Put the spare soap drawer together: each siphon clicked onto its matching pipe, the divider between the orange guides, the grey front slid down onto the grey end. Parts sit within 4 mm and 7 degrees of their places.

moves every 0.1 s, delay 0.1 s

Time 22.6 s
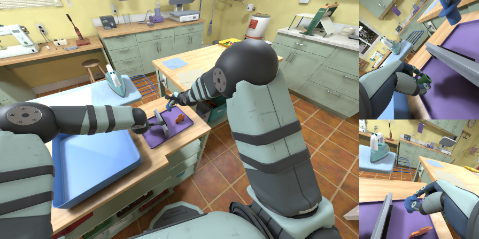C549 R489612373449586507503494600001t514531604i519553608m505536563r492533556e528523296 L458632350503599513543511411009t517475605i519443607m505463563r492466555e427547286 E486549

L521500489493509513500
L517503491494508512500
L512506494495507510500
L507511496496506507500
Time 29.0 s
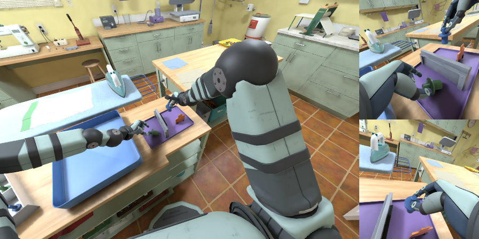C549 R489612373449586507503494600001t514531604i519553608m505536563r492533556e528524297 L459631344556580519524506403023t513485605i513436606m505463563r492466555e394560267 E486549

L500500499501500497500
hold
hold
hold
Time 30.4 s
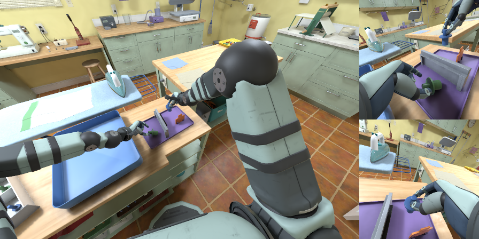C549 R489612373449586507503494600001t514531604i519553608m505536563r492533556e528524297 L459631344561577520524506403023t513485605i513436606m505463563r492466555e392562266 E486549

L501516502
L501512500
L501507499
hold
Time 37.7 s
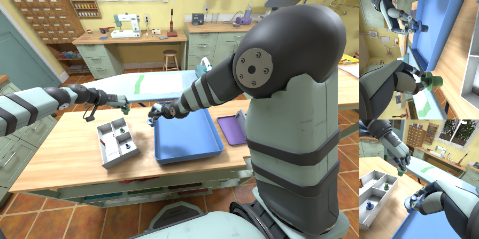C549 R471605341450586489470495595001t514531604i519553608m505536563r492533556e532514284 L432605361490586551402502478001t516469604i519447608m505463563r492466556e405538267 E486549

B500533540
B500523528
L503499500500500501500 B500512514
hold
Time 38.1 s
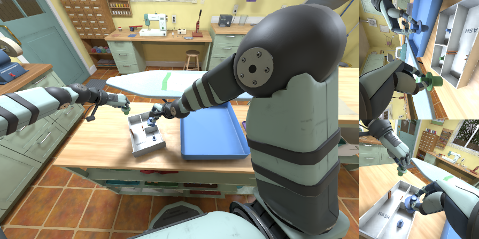C549 R471605342450586489470494595001t514531604i519553608m505536563r492533556e532514286 L432604362490586551402502478001t516469604i519447608m505463563r492466556e406538268 E486549

hold
hold
hold
L497500498
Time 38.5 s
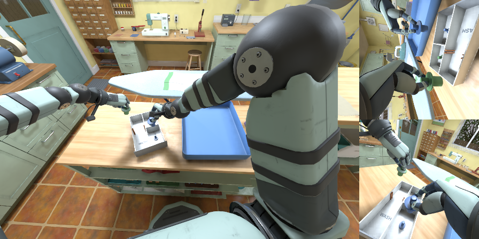C549 R471605342449585489470494595001t514531604i519553608m505536563r492533556e530514285 L431604361489586551402501478001t516469604i519447608m505463563r492466556e403538267 E486549

hold
hold
hold
R503509497500500502500
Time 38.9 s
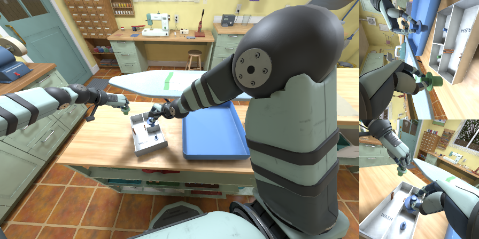C549 R470605341450586489470495595001t514531604i519553608m505536563r492533556e531514285 L431605361490586551402501478001t516469604i519447608m505463563r492466556e404538267 E486549

R504519495501500504500
R504526494501500504500
R504527494501500505500
R504524495
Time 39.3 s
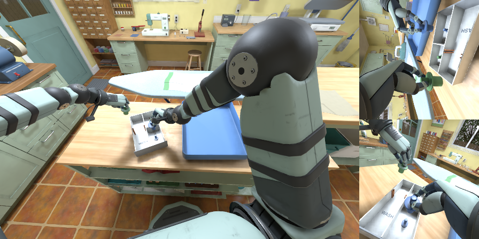C549 R471612340446584490470493595001t514531604i519553608m505536563r492533556e530517290 L431605361490586551402501478001t516469604i519447608m505463563r492466556e404538267 E486549

R503519497501500502500
R501512498
R501508499
R501505499
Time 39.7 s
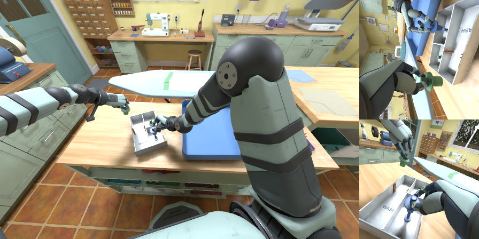C549 R472621339443582490470491595001t514531604i519553608m505536563r492533556e529523296 L431605361490586551402501478001t516469604i519447608m505463563r492466556e404538267 E486549

R501504499
hold
hold
hold
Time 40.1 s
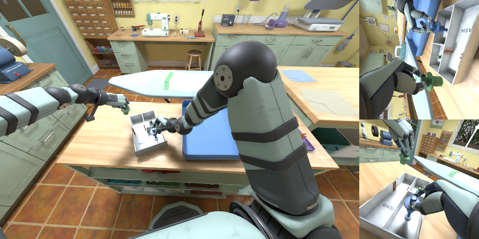C549 R472623339443582490470491595001t514531604i519553608m505536563r492533556e529524298 L431604361490586551402501478001t516469604i519447608m505463563r492466556e404538267 E486549

hold
R501500500498500499500
R501502501
R501502501498500499500
R501502500
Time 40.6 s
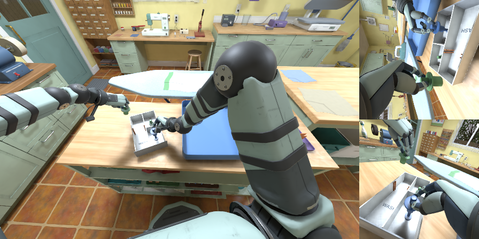C549 R472623339444582489470492595001t514531604i519553608m505536563r492533556e529524298 L431604361490586551402501478001t516469604i519447608m505463563r492466556e404538267 E486549

R501502499500500500500
R501503498
R501504499
R501505499
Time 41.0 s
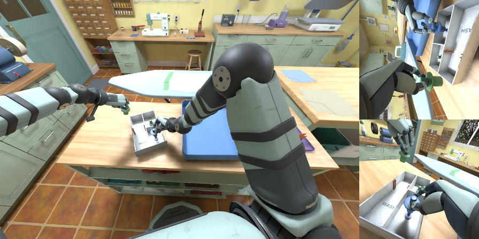C549 R472624339445582488470493595001t514531604i519553608m505536563r492533556e528525298 L431605361490586551402501478001t516469604i519447608m505463563r492466556e404538267 E486549

R501505499
R501504499
R501504499
R501504499
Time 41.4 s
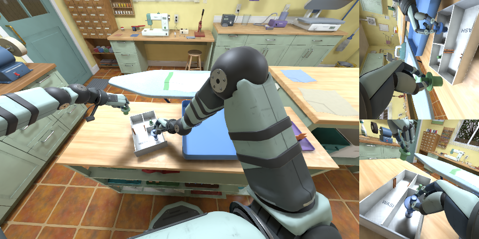C549 R472627339444582488470493595001t514531604i519553608m505536563r492533556e528527300 L431605361490586551402501478001t516469604i519447608m505463563r492466556e404538267 E486549

R501504500
R501504500
R501502499
hold
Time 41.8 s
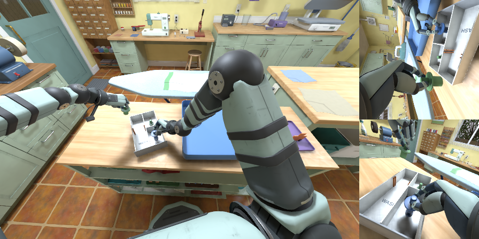C549 R472629339445582488470493595001t514531604i519553608m505536563r492533556e528529301 L431605361490586551402501478001t516469604i519447608m505463563r492466556e404538267 E486549

hold
R501501499
R501503499
R501505499
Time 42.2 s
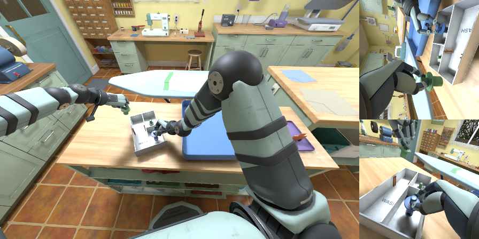C549 R472629339444582488470493595001t514531604i519553608m505536563r492533556e527529301 L431604361490586551402501478001t516469604i519447608m505463563r492466556e404538267 E486549

R501505499
R501505499
R501505499
R502506498
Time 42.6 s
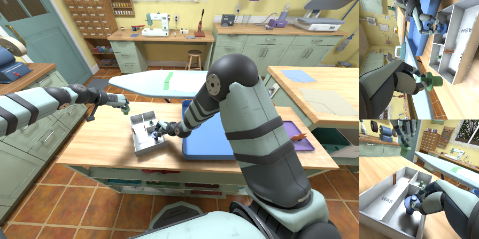C549 R472631339444582488470493595001t514531604i519553608m505536563r492533556e527531302 L431605361490586551402501478001t516469604i519447608m505463563r492466556e404538267 E486549

R502507498
R501509498
R501511498
R502512497t502495503
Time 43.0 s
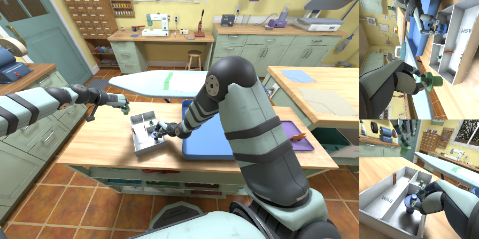C549 R472632339444582489470493595000t516532603i519554608m505536563r492533556e527532304 L431604361490585551402501478001t516469604i519447608m505463563r492466556e404538268 E486549

R502513497t502492504
R501515497t501491504
R499516495t496488504
R499500500500500500500t489489502
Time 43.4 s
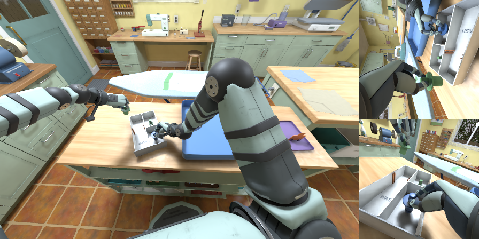C549 R472633340443581489471492595001t522531605i519553608m505536563r492533556e527533305 L431604362489585551402501478001t516469604i519447608m505463563r492466556e403539268 E486549

Rt483488501
Rt492501498
Rt490504497
Rt489507495
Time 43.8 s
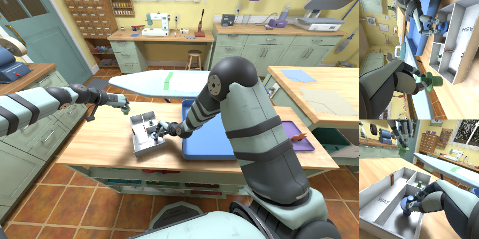C549 R472632340442581489471492595005t519523607i518545605m505536563r492533556e528532304 L431605361490586551402501478001t516469604i519447608m505463563r492466556e404538267 E486549

Rt487512494
Rt489517493
R500501497t491519494
R500499497
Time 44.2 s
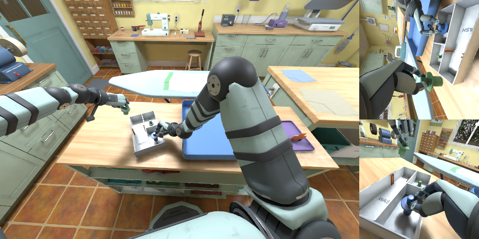C549 R472632340442581490471492595000t513531602i518546606m505536563r492533556e528532304 L431604361490586551402501478001t516469604i519447608m505463563r492466556e404538267 E486549

R500497498t510503501i500496499
R501496498t510503500i500497499
Rt507502499
Rt503504498
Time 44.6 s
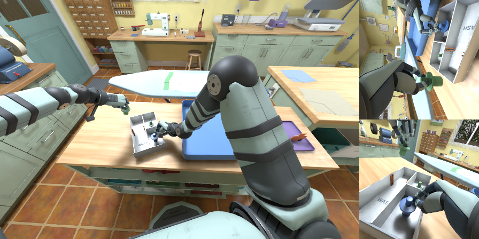C549 R472632339443581489471492595000t511542600i518543605m505536563r492533556e528532303 L431604361490586551402501478001t516469604i519447608m505463563r492466556e404538267 E486549

hold
hold
Re506502504
Re521505512
Re534509518
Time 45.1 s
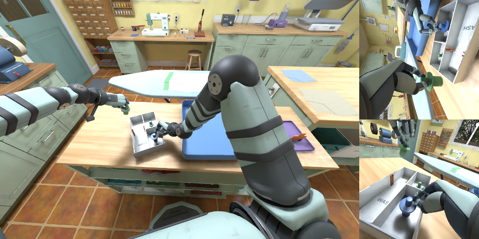C549 R472632339443581489471492595000t511543599i518543605m505536563r492533556e529531304 L431604361490586551402501478001t516469604i519447608m505463563r492466556e404538267 E486549

Re538513519
Re538517518
Re537520516
Re535523515
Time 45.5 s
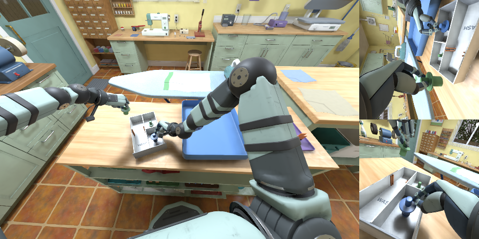C549 R472632339443581489470492595000t511543599i518543605m505536563r492533556e544536311 L431604361490586551402501478001t516469604i519447608m505463563r492466556e404538267 E486549

Re533525513
R502500500e530528511
Re528530509
Re525531507
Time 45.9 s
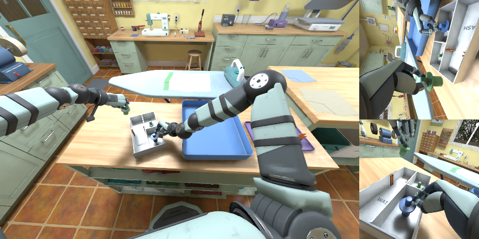C549 R472632339443581489470492595000t511543599i518543605m505536563r492533556e559546317 L431605361490586551402501478001t516469604i519447608m505463563r492466556e404538267 E486549

Re521533506
R501499499500501500500e520532504
Rt503496502i499498499e518531502
R501498499t502484505i496508500e510521501
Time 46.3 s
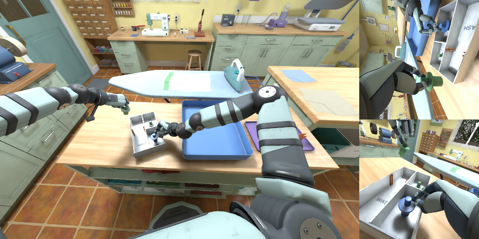C549 R472632339443581490471492595000t511543599i518543605m505536563r492533556e569559319 L431605361490586551402501478001t516469604i519447608m505463563r492466556e404538267 E486549

R500496499t502481505i495512501e502504500
R500491499t502480503i496515501
R502488499t501485501i498513500
R505481500t500489501i499510500
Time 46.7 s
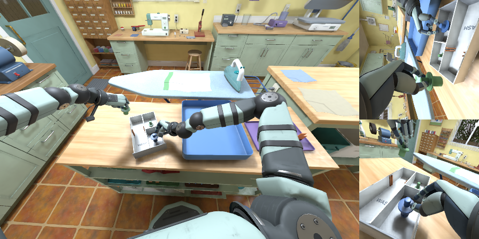C549 R472630339443581490471492595007t512526604i514554606m505537563r492533556e571563319 L431604361490586551402501478001t516469604i519447608m505463563r492466556e404538267 E486549

R508475501
R514475504501495499500t500497500 L504500499500500499500
R520480508503489498500 L508501499500500498500
R526486512505485498500 L512502499501500497500
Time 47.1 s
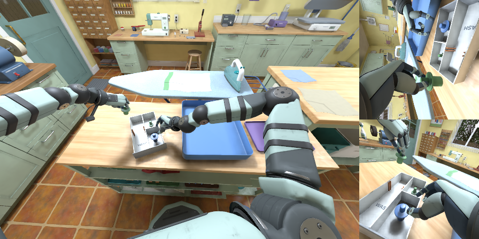C549 R476621340443582489468491594022t512515605i513563606m505537563r492533556e576557317 L432605361490586551402502478001t516469604i519447608m505463563r492466556e404538267 E486549

R529489514505483498500 L514503500501500497500
R531490514505482498500 L515504499501500496500
R531490514506482497500 L517504499501500495500
R531491514506482497500 L519505499501500494500
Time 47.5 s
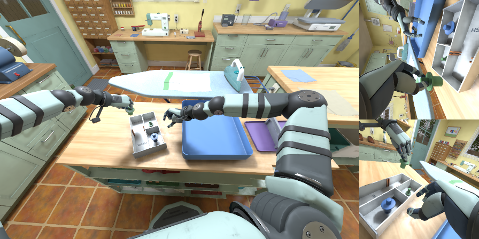C549 R486616345448584482449487585022t512515604i513563606m505537563r492533556e589556311 L436606361493586551403506478001t516469604i519447608m505463563r492466556e403540268 E486549

R530490514505482497500 L520505499501500494500
R530491514505482497500 L522506499501501494500
R530490514505482498500e503500498 L522506500501501494500
R530490513505482498500e500500500 L521506500501500494500
